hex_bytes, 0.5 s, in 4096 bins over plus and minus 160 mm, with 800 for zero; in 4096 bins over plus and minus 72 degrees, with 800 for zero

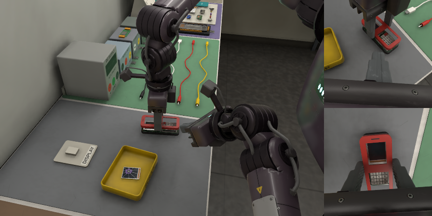R -2 506 545, 0 100 0, 8 0 100, 47. L 68 458 465, -51 64 57, 75 0 66, 0. Base. Camera 544, 1 65 76, 100 -1 0

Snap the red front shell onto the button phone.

7F77FC888800800800A90800800800800800800FF4800800800
